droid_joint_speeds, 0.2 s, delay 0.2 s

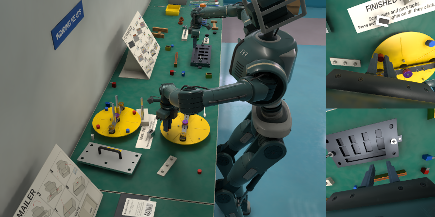R joints 99 85 -115 68 -83 75 -20, 364 -648 119, 1 0 -100, -3 100 0, 31. L joints 97 36 -119 106 -92 64 -139, 425 153 87, 0 1 -100, -47 -88 -1, 16. Torso joints 429. Base. Camera 256 1382 1135, 12 -79 -60, -99 -15 0

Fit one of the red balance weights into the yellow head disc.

[0.01, 0.01, 0.00, 0.01, -0.01, 0.01, 0.01, 0.71, -0.07, -0.03, -0.01, -0.08, -0.03, -0.04, -0.03, 1.00, 0.000, 0.000, 0.000, 0.00]
